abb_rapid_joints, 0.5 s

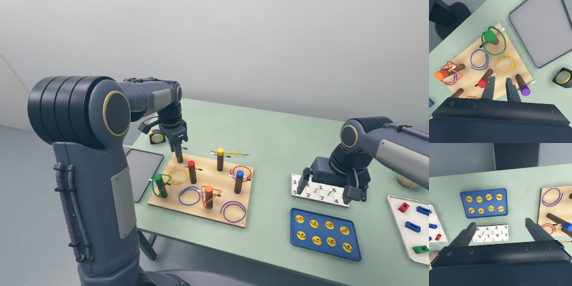R joints -15 12 -4 107 -21 66 20, 399 -198 1009, 0 0 -100, 0 100 0, 110. L joints -23 31 -35 89 -3 67 -46, 480 266 972, -7 -1 -100, 63 77 -6, 24. Torso joints 491. Base. Head 14 46. Camera 51 19 1505, 67 17 -72, 24 -97 0
T_ROB_R: MoveAbsJ [-15.5,12.3,-4.5,106.8,-20.5,66.3,20.3], vmax, fine, tool0;
T_ROB_R: g_MoveTo 110.0;
T_ROB_L: MoveAbsJ [-22.7,30.6,-34.6,88.5,-3.1,67.1,-45.5], vmax, fine, tool0;
T_ROB_L: g_MoveTo 23.6;
Set_torso [490.5];
Set_base [0.0,0.0,0.0];
Set_head [14.0,45.9];

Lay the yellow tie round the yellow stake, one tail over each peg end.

T_ROB_R: MoveAbsJ [-15.5,12.2,-4.5,106.8,-20.5,66.4,20.3], vmax, fine, tool0;
T_ROB_L: MoveAbsJ [-26.7,39.6,-43.3,81.1,7.0,71.7,-6.0], vmax, fine, tool0;
Set_base [0.1,0.0,0.0];
